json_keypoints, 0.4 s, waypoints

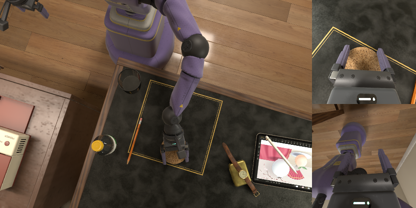R 290 -213 171, 0 0 -100, 0 -100 0, 68. L 613 360 18, 75 33 -57, 40 -92 0, 68. Camera 559 273 961, -12 -4 -99, -29 96 0
{"right": {"points": [290.1, -213.2, 291.0, 289.7, -169.3, 171.0, 289.7, -257.3, 171.0]}, "left": {"points": [522.6, 320.6, 86.2, 630.5, 319.5, 17.7, 595.4, 400.3, 17.8]}}

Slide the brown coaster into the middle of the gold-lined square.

{"right": {"points": [290.0, -213.1, 291.1, 289.7, -169.1, 171.1, 289.8, -257.1, 171.1]}, "left": {"points": [456.7, 309.6, 86.3, 563.8, 308.0, 16.6, 528.6, 388.7, 16.2]}}
